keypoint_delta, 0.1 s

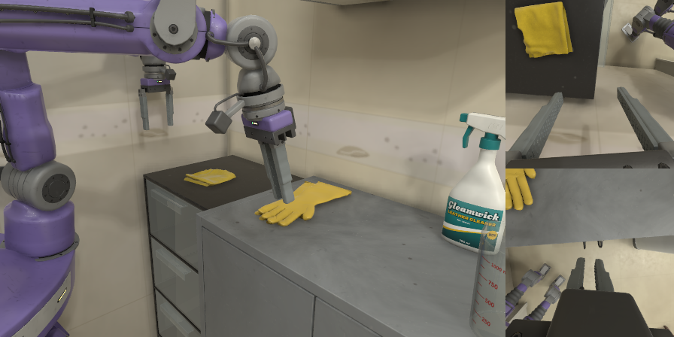R 51 217 551, 24 97 10, 53 -5 -85, 14. L -289 213 1112, 0 100 0, -62 0 -78, 80. Camera 1278, 0 30 95, 100 -1 0

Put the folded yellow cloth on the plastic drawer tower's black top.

done
